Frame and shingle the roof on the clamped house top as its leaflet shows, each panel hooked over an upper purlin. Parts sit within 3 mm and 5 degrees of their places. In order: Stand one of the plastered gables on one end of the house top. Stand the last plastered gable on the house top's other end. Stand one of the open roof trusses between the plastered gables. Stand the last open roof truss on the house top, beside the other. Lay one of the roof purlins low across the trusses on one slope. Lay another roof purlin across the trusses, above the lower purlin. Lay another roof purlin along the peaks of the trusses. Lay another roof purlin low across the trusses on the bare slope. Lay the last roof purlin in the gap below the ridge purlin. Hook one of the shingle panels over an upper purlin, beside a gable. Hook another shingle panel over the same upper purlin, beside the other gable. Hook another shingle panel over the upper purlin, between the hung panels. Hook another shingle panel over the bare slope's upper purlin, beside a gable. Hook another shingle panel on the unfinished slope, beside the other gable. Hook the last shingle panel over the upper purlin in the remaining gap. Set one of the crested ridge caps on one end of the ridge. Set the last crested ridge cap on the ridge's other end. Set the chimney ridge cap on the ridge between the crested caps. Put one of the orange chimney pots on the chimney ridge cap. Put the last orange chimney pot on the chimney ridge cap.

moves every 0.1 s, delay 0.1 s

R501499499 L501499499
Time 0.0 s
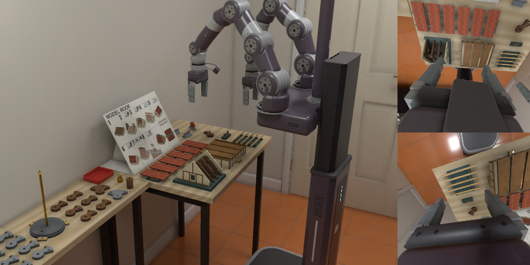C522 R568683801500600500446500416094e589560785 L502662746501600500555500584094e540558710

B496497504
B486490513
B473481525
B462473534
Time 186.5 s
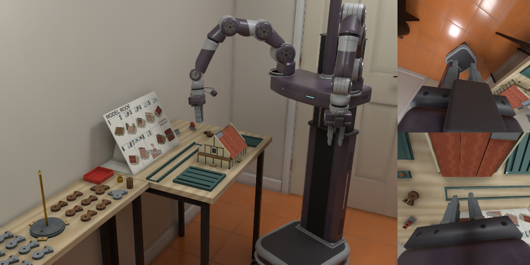C522 R502701779507598482462487409023e535587796 L634678656501600504401501515029e646559685

R480511532497533497500
R480511532497533497500
R480511532497532497500
R480511532497533497500
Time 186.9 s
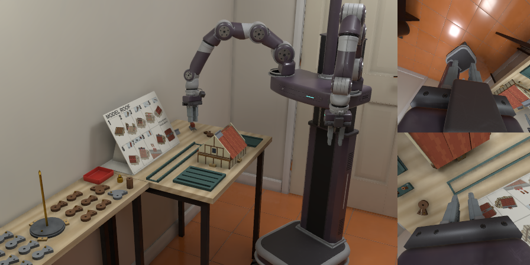C522 R494707792503597476423487438023e532595807 L634677656501600504401501515029e646559685

R480511531497533497500
R480512531496533497500
R480512532496532497500
R480513532496532497500
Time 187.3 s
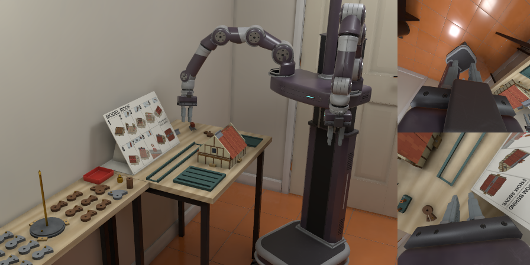C522 R485712806495596471402490482023e530603817 L634678656501600504401501515029e646559685

R481513531496533497500
R481514531496533498500
R481514531495533498500
R482516530495533499500
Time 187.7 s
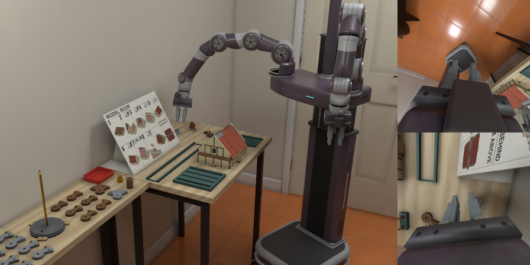C522 R476718819486594470404495529023e530614825 L634677656501600504401501515029e646559685

R485516526496528499500
R488514520497522500500
R493509512498514500500
R498503505
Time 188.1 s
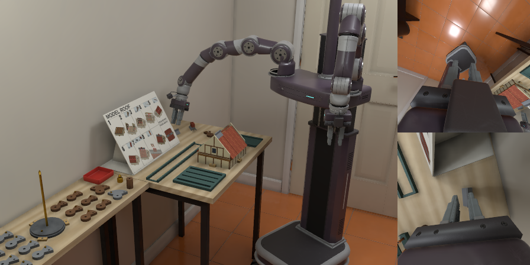C522 R470725829477593471422501562023e531624830 L634677656501600504401501515029e646559685

hold
hold
hold
hold
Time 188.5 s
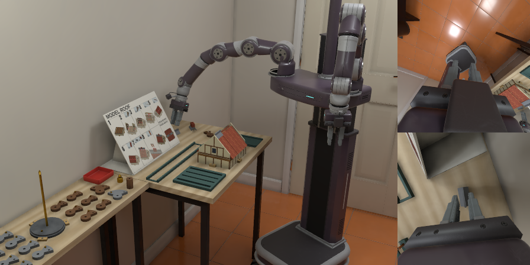C522 R470725829476593471423500564023e531624830 L634677656502600504401501515029e646559685

hold
R502498499
hold
hold
R501499499
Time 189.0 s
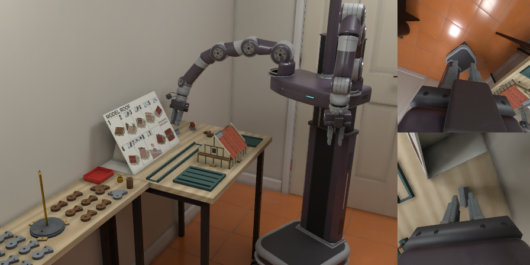C522 R470725829476593471423500564023e531623830 L634677656502600504401501515029e646559685

hold
R501501499
R500509499
R500517498
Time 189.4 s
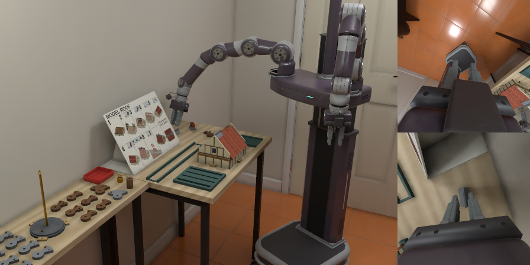C522 R470727829476593471423500564023e531625830 L634677656502600504401501515029e646559685

R500516499
R501510500
R501506500
R501504500
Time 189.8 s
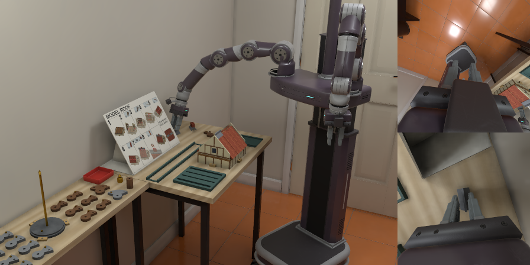C522 R469732829476593471423501564023e532632829 L634677656502600504401501515029e646559685

hold
hold
hold
R501499500500500500476
hold
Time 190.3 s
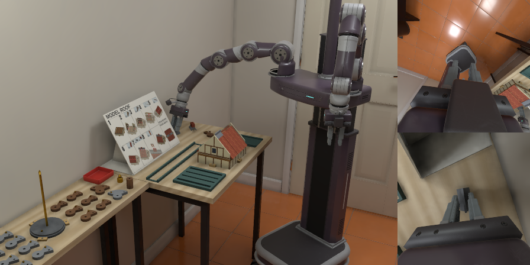C522 R470733829476593471423500564023e532633829 L634677656502600504401501515029e646559685

hold
hold
hold
R501496500
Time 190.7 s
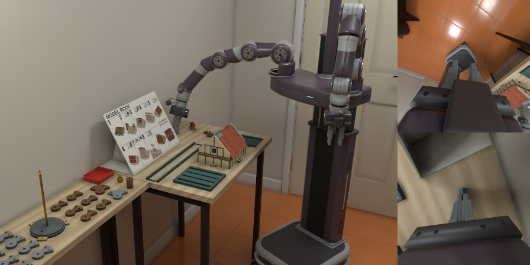C522 R470733829476593471423501564002e532633829 L634677656502600504401501515029e646559685

R501493500
R504487497501496500500
R509480492501490500500
R516474485501482499500
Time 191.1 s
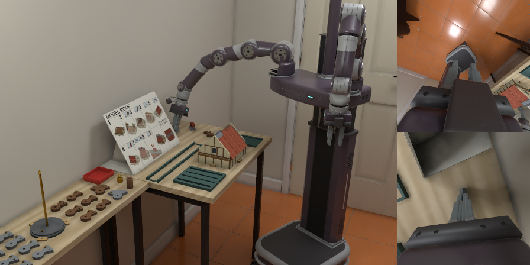C522 R471729827478593471419499559001e531626829 L634677656502600504401501515029e646559685

R523474479501474498500
R528476475502468497500
R530478473502466497500
R530479473501466498500
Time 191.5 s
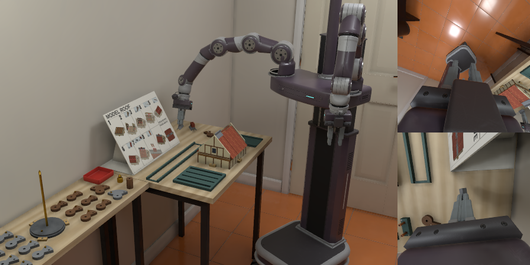C522 R481719818493594467402500522001e530613825 L634678656502600504401501515029e646559685

R531480474500466498500
R532480475500466498500
R532481475501466498500
R532481475501466498500
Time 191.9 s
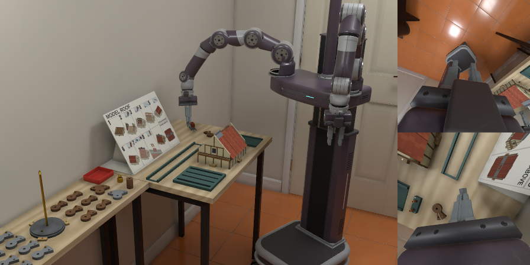C522 R493711808510595469403501474001e530603818 L634677656502600504401501515029e646559685

R532481475500466498500
R532482476499466498500
R531482477500466498500e501478476 Le500500501
R531482477500466498500
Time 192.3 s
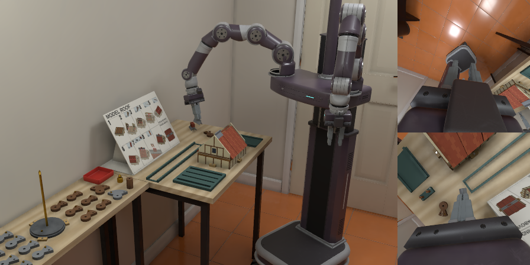C522 R506704798524594478427503432001e532593809 L634678656502600504401501515029e646559685

R530482478500466498500
R530483478499466498500
R529483479499466498500
R528484479499466498500
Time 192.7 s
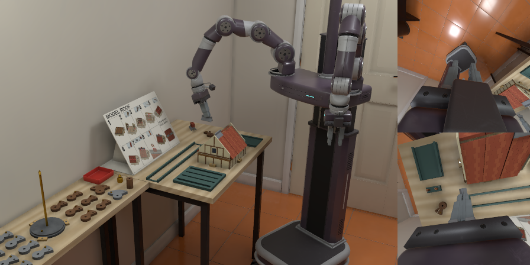C522 R517697789533594491467503406001e535584798 L634678656502600504401501515029e646559685

R527484480499466498500
R526485480499467497500
R525487481499467497500
R523489482499467498500
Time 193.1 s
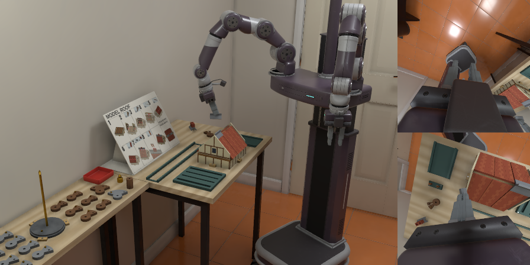C522 R528691781537593507515502401001e541578786 L634678656502600504401501515029e646559685

R521490482499466498500
R519493483499467498500
R517496484500467499500
R515501486500467499500
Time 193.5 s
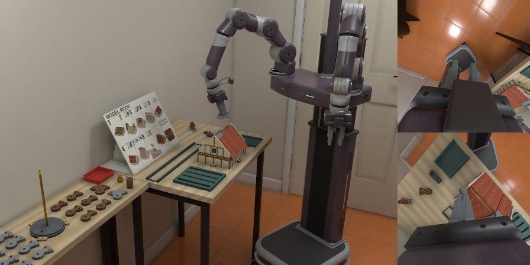C522 R536688774531592523560500420001e547574775 L634678655502600504401501515029e646559685

R512507487499468500500
R508511489499472500500
R504513492499478500500
R502510496499486500500
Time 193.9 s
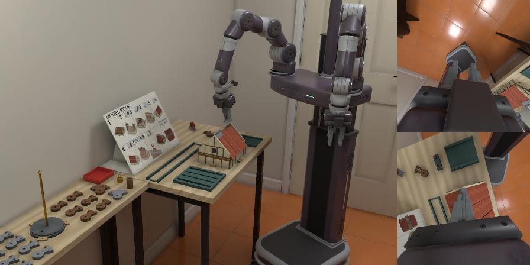C522 R539693769520592533587500450001e551576766 L634678655501600504401501515029e646559685

R501505499
hold
hold
R501499501500500501500
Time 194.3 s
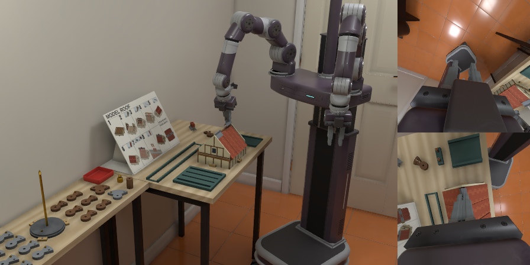C522 R539694768518593534589499455001e551577765 L634678655501600504401501515029e646559685

hold
R500499501500500500509
R500502501
R500504502501500500500
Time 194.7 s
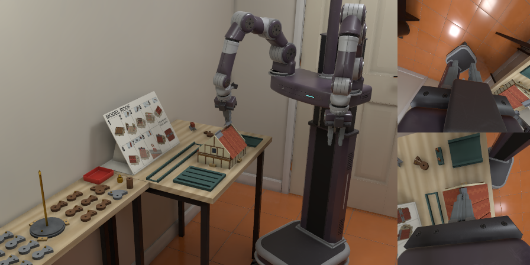C522 R539694768517593534589500455002e551577765 L634678655501600504401501515029e646559685

R500505502
R500505502500500501509
R501506501
R501505501
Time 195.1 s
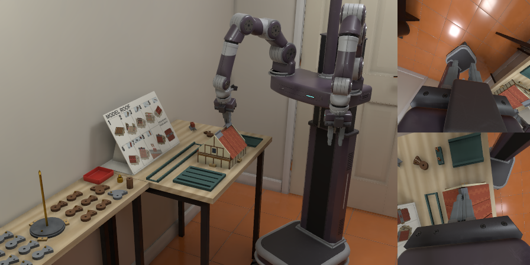C522 R539697769517592534589501455003e551579765 L634678655501600504401501515029e646559685

R500505501500500500500
R500504502
R501503502
R501503502
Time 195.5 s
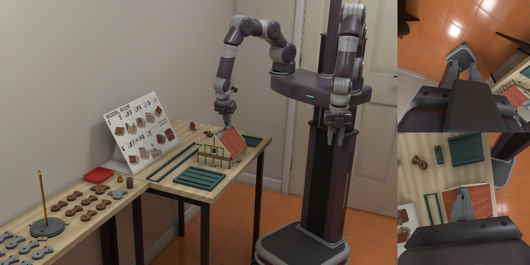C522 R539699769517592534589501455003e550581764 L634678655501600504401501515029e646559685

R501502502
R501501501
R501501501
hold
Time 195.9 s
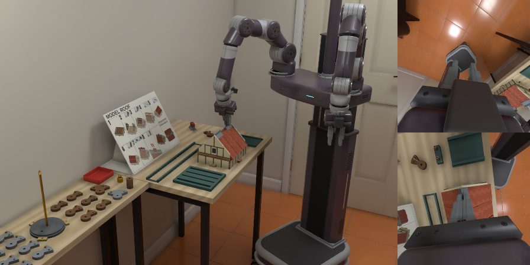C522 R539700769517592534589501455003e549582764 L634678655501600504401501515029e646559685

hold
hold
hold
hold
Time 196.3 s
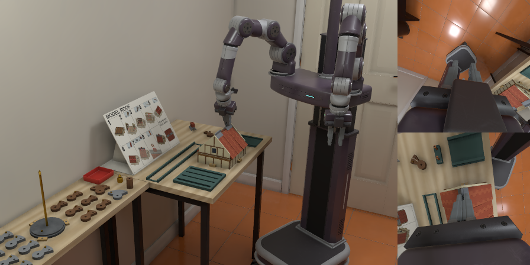C522 R539700769517592534589501455003e549582764 L634678655501600504401501515029e646559685

hold
hold
hold
R501499501500500500520
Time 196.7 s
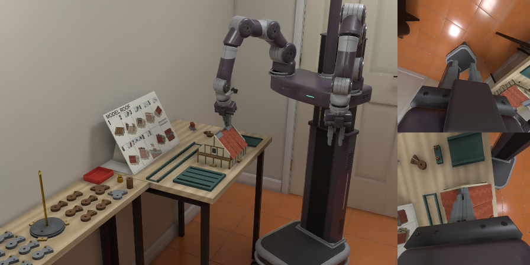C522 R539700769517592534589501455003e549582764 L634678655501600504401501515029e646559685

hold
hold
hold
hold
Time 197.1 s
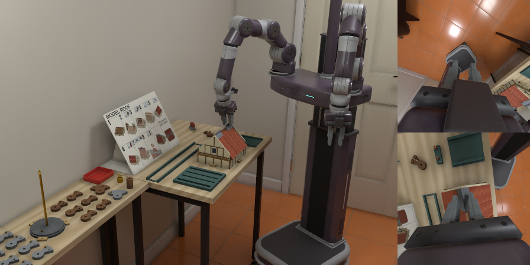C522 R539700769517592534589501455023e549582764 L634678655501600504401501515029e646559685

R500498501
R500495501
R498489504500499500500
R495481510499498500500
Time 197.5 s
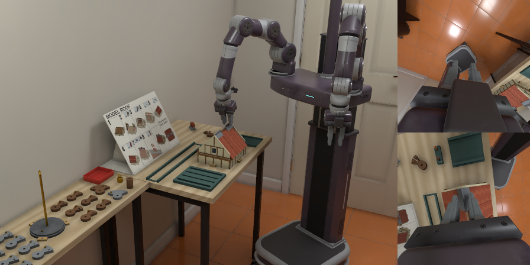C522 R539698770517592535589501455023e550580765 L634678655501600504401501515029e646559685

R489482522497495499500
R481490536496492499500
R476500545496489499500
R473507548495488499500
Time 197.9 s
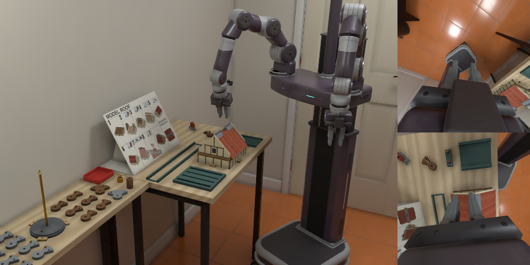C522 R532693782515594531594497465023e547575776 L634678655501600504401501515029e646559685

R474512548495488499500
R473514549496488499500
R474515549496488500500
R474516548496488501500
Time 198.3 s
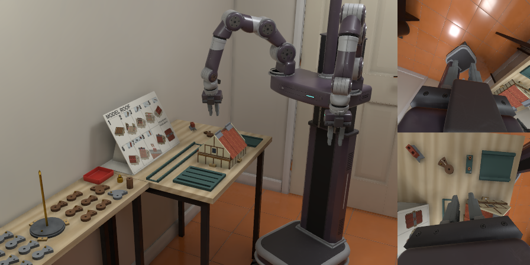C522 R520699802512596526598492482023e539580792 L634678655501600504401501515029e646559685

R475517548497488502500
R475517548498488502500
R475517548498488502500
R476518548498488502500
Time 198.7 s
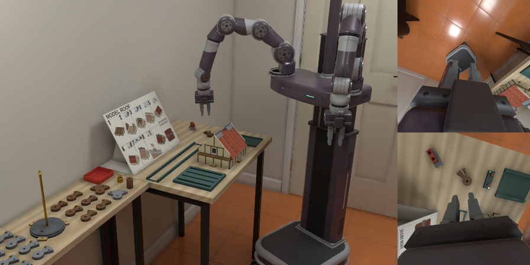C522 R510707821507597522600493499023e534587807 L634678656501600504401501515029e646559685

R476520548499488503500
R477521548499488504500
R478522546500488504500
R479523544500489504500
